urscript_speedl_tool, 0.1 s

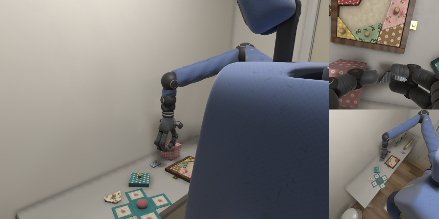R 24 482 1076, 1 100 0, -61 0 -79, 19, tips 0 -22 159, 15 20 160, -15 20 160. Base. Camera 578, 0 24 97, 100 -2 0

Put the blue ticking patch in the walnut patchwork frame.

speedl(in_tool([-0.197, 0.095, 0.066, -0.02, -0.02, -1.45]), a=5)
rq_move(223)
set_thumb([0.000, 0.000, 0.000])
set_index([0.000, 0.000, 0.000])
set_middle([0.000, 0.000, 0.000])
set_base([0.000, 0.000, 0.00])
